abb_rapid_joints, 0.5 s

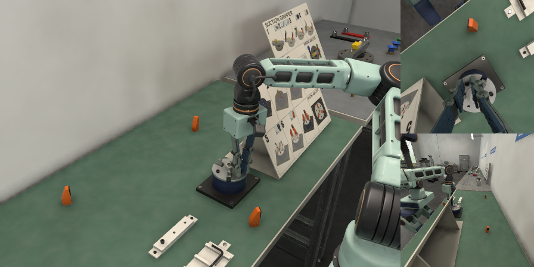R joints 77 74 105 119 111 -95 -117, 411 -105 935, 0 1 -100, 32 95 0, 16. Torso joints 294. Base. Camera -5 614 1573, 51 -67 -54, -79 -61 0
MoveAbsJ [76.8,74.3,104.5,118.5,110.9,-94.6,-116.6], vmax, fine, tool0;
g_MoveTo 16.2;
Set_torso [294.1];
Set_base [0.0,0.0,0.0];

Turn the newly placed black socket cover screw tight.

MoveAbsJ [76.9,74.3,104.6,118.7,110.8,-94.5,-116.5], vmax, fine, tool0;
g_MoveTo 0.2;
Set_base [0.1,-0.1,0.0];
